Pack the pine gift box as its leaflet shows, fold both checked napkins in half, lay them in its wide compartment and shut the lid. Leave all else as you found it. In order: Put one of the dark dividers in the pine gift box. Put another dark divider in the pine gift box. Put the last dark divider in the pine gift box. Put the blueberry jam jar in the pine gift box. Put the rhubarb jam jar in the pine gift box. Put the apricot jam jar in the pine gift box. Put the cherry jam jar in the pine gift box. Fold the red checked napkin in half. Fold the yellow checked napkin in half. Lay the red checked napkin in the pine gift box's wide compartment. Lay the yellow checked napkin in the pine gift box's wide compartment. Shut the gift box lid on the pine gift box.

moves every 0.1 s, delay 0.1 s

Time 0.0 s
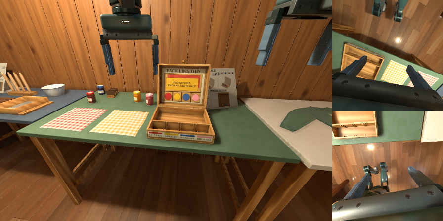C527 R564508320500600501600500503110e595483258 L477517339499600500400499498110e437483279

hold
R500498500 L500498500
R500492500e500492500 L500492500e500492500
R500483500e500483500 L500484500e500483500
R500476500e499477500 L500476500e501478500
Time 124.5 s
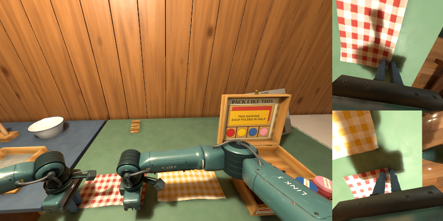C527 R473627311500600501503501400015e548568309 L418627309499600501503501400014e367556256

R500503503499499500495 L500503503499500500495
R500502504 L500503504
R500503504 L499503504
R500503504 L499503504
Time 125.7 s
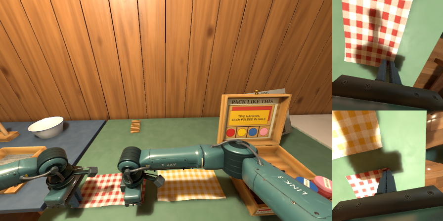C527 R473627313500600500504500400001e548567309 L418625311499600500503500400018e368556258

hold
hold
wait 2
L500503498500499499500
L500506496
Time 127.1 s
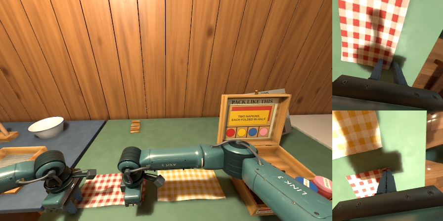C527 R473627313500600500504500400001e548567309 L418627310500600501504501400022e367556256

L500503502
L500503503499500500493
L500503504
L500504503499500500495
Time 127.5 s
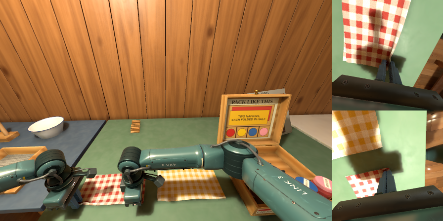C527 R473627313500600500504500400001e548567309 L418627311500600501504501400007e367556257

L499503504
L500503504
L499503504
hold
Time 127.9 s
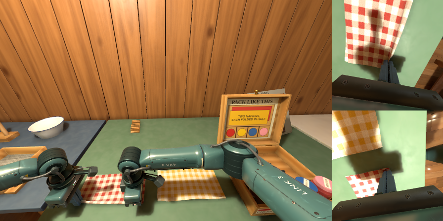C527 R473627313500600500504500400001e548567309 L418627313500600500504500400002e368556258

L499503503
hold
hold
hold
R500490503500502500500 L500490504500502500500
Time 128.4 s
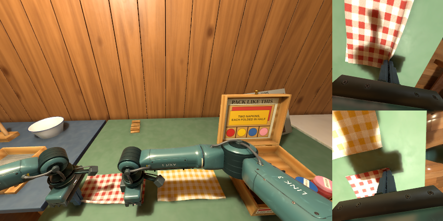C527 R473627313500600500504500400001e548567309 L418627313500600500504500400002e368556258

R499476506500504500500 L500476507500504500500
R498462515 L500462514
R498456524500502499500 L500456521
R499454531 L499455529
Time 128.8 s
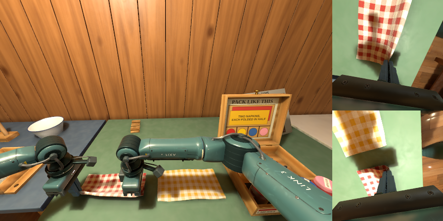C527 R473616317500600500500500400001e548563310 L418616317500600500501500400002e368554259

R499455533500499500500 L499456531
R499456533 L499456532
R498457533 L499456532500499500500
R498457534 L499456532
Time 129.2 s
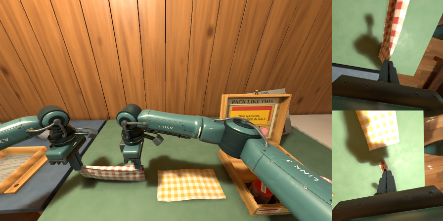C527 R472595332500600500501500400001e544549312 L418595331501600500501500400002e373550271

R498458533500499500500 L498458530501499501500
R499465527 L499465525501499501500e512485520
R499474519501499500500 L499475518e510487514
R500487510 L500487510
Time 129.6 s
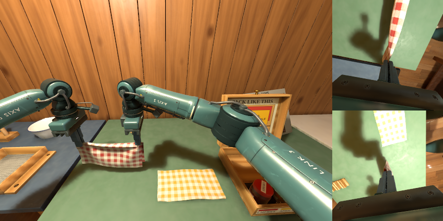C527 R472580343500600499502499400001e538540310 L417581341500600500503500400002e379545279

R500495504
L500500500
hold
hold
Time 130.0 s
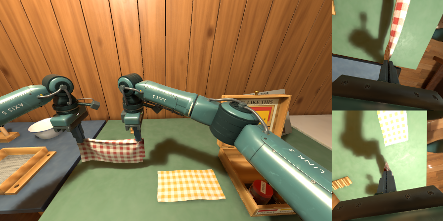C527 R472579344500600500502500400001e537539310 L418580342500600500503500400002e379545280

B500499500
B500496500
B499492500
B498487500
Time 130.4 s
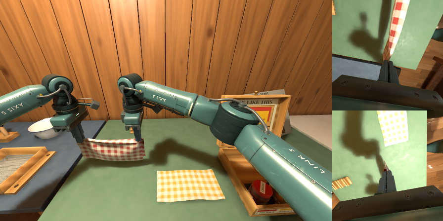C527 R472579344500600500502500400001e538539310 L418580342500600500503500400002e379545280

B498483500
B497479500
B497476500
L500500500 B496472500
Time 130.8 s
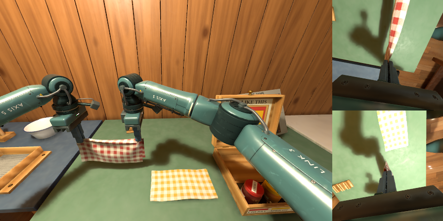C527 R472579344500600500502500400001e538539310 L418580342500600500503500400002e379545280

B496469500
B496467500
B496465500
B495463501
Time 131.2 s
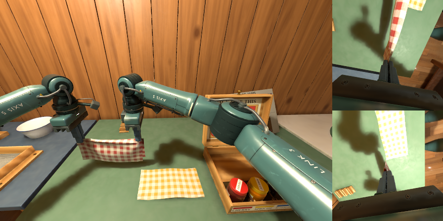C527 R472579344500600500502500400001e538539310 L417580342500600500503500400002e379545280

B495461501
B495460500
B495460500
B495460500
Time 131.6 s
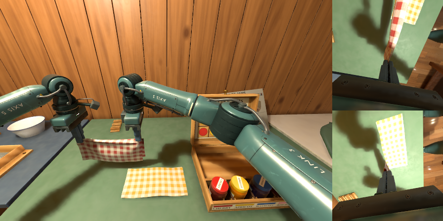C527 R472579344500600500502500400001e537539310 L417580342500600500503500400002e379545280

B495461500
B495462500
B495463500
B496465501
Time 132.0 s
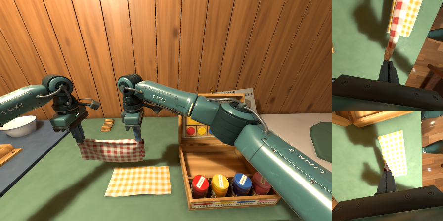C527 R472579344500600500502500400001e538539310 L417580342500600500503500400002e379545280

B496468501
B496471500
B496474500
B497477500
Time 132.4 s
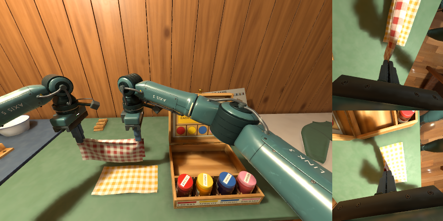C527 R472579344500600500502500400001e537539310 L417580342500600500503500400002e379545280

B498481500
B498485500
B499489500
B499493500
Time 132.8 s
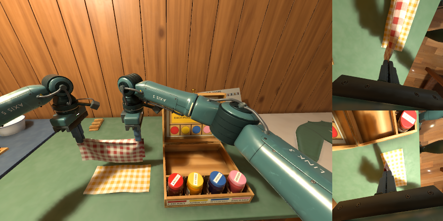C527 R472579344500600500502500400001e537539310 L417580342500600500503500400002e379545280

hold
hold
hold
hold
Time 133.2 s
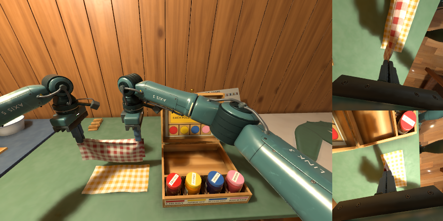C527 R472579344500600500502500400001e538539310 L417580342500600500503500400002e379545280

hold
R502500500 L502500500
R513500502 L513500503
R527500505501500500500 L528500505501500500500
R542500509502500500500 L542499508502500500500
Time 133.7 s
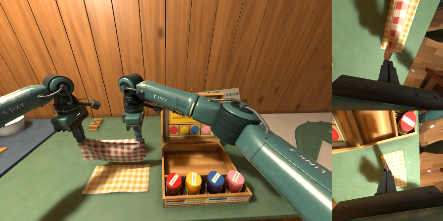C527 R476579344500600501502501400001e543540311 L421580343500600500503500400002e382545283

R551500510502500500500 L551499510503500500500
R555500510502500500500 L555499511503500500500
R556500510502500500500 L556500511503500500500
R555500510502500500500 L555500511
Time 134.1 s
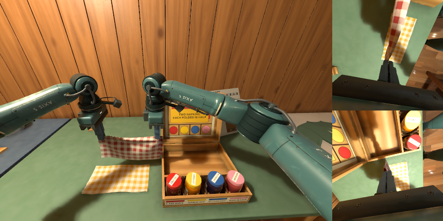C527 R496579348500600504502504400001e564541312 L442580346500600504503504400002e393544293

R555499510502500500500 L555499511503500500500
R555499511502500500500 L555499511503500500500
R555500511502500500500 L556499511503500500500
R555500510502500500500 L555500511503500500500
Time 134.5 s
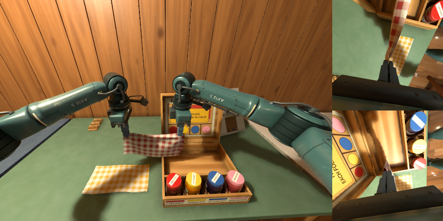C527 R519579352499600508502508400001e583542307 L465579351500600507503507400002e409543303

R555500510502500500500 L555500511503500500500
R555500510502500499500 L555499510503500500500
R554500511503500499500 L555499511503500500500
R554501511503500500500 L554501511503501500500
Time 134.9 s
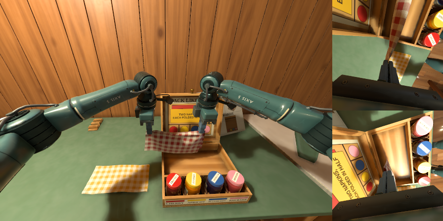C527 R539579355499599510502510401001e594543301 L485579354499599510503510401002e424542308

R551504511503500500500 L551504512504501500500
R535515513503500500500 L535514513505500499500
R517525514505500500500 L518525515505500499500
R504532515505500500500 L504533516505500500500
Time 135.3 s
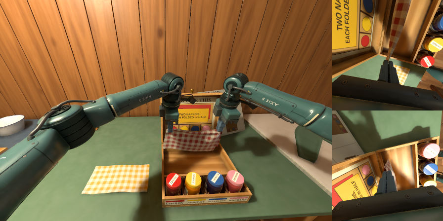C527 R560583361499599516502516401001e604546294 L506583359499599516503516401002e444542309

R501532512505500500500 L500533513505500500500
R500533502502500500500 L500533501502500500500
R500532489499500500500 L500532490499500500500
R501531479496500500500 L500532479496500500500
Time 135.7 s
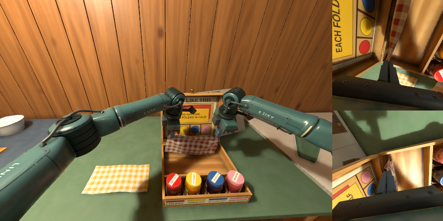C527 R561597364499598520503520402001e606552292 L507597362499598520503520402002e444549309

R501530472494500500500 L500530472494500500500
R501530469492500499500 L501530469492500500500
R501530468492500499500 L501530469492500499500
R501529469492500500500 L501530469492500499500
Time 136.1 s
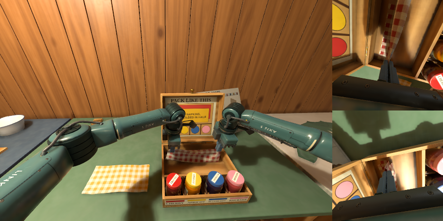C527 R561609352500599511503511401001e610556288 L507610351499599511503511401002e440557309

R501528469493500500500 L501529469493500500500
R501526473494500500500 L501526472494500500500
R501521478495500500514 L501521478495500500513
R500512487 L501512488
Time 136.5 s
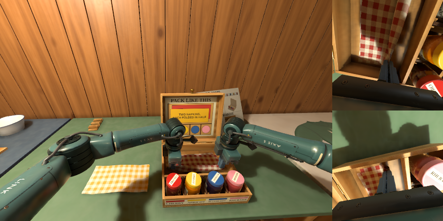C527 R561621341500600502502502400001e612560284 L507621339500600502503502400002e438563307

L501504495498500500500
L500500499
hold
hold
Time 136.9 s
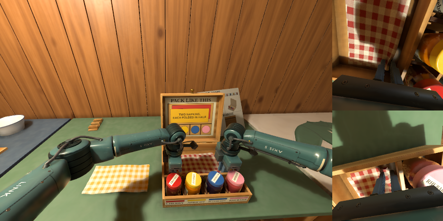C527 R561623338500600501503501400015e613560284 L507623337500600500503500400015e438564307

hold
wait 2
R500487500 L500487501
R501472501 L500472501
R501457501 L500456500
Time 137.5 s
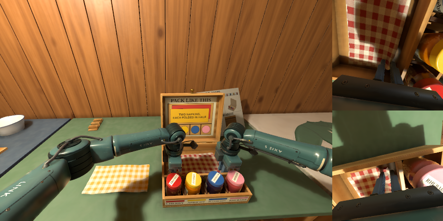C527 R561619338500600501503501400015e613558284 L507620337500600500503500400015e438561307

R498450500499500500513 L498450499500500500513
R487453497 L488453497
R474462494 L474462494
R460479491 L459479491
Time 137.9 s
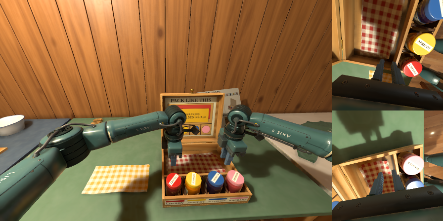C527 R558600338500600500503500400028e611552287 L504601336500600500503500400028e432552309

R451494489e476498523 L450494489
R447502488e471500525 L446503488
R446503488e469502524 L446503488
R447502488e465502524 L446503487
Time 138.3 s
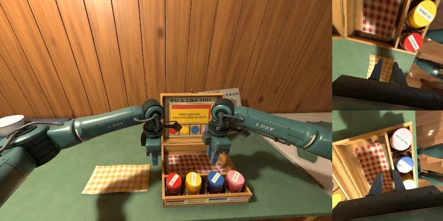C527 R541597334500600500503500400028e604552294 L486598333500600500503500400028e416552305

R447503488 L445502487
R447502488 L445503487
R447502488 L446502488
R447502488 L446503488
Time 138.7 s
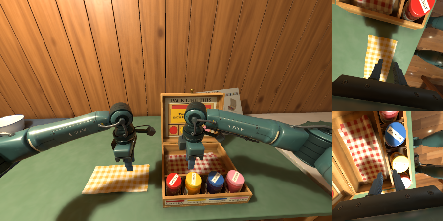C527 R516598329500600500503500400028e584553306 L461599327500600500503500400028e391553291

R447503488 L446502488
R447502488501500500500 L446502487
R447503488 L446502487
R448505488 L447506488
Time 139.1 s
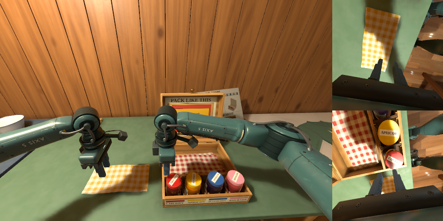C527 R494599324500600500503500400028e564553311 L438600322500600500503500400028e376552275

R452510489 L452510489
R467522492 L466522492
R482533496 L481533496
R494540499 L493540499
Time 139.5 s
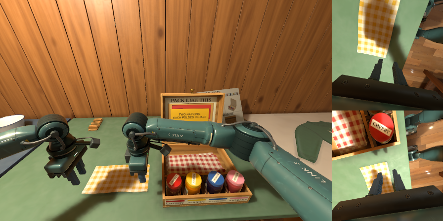C527 R477606320501600500503500400028e550557311 L421606319500600500503500400028e370553263

R498540499 L498540500500500500500
R500536499 L500536500
R500529500 L500529500
R500517500 L500517500
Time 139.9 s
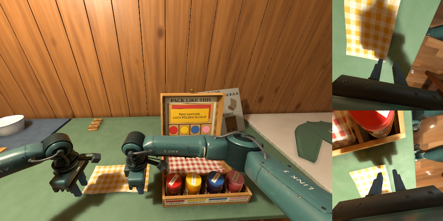C527 R476620320500600500502500400028e550563310 L420620319500600500503500400028e370557262

hold
hold
hold
hold
